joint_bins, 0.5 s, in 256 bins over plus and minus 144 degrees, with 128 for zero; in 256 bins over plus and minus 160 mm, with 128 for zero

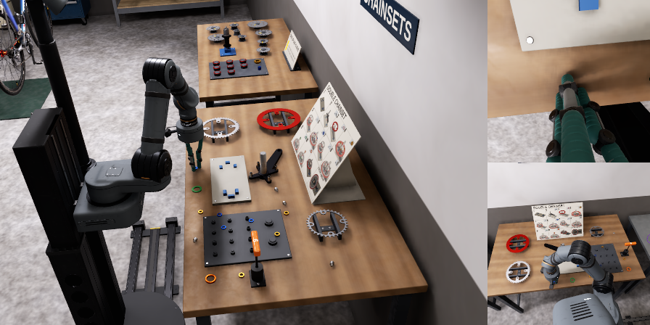R joints 6 -75 24 121 -10 40 20, 329 274 16, 0 1 -100, 62 -78 0, 16. Torso joints 718. Base. Camera 447 -1263 1070, 4 82 -57, 100 -8 -5

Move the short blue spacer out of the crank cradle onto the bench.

128 128 128 128 128 127 128 23 128 128 128 128
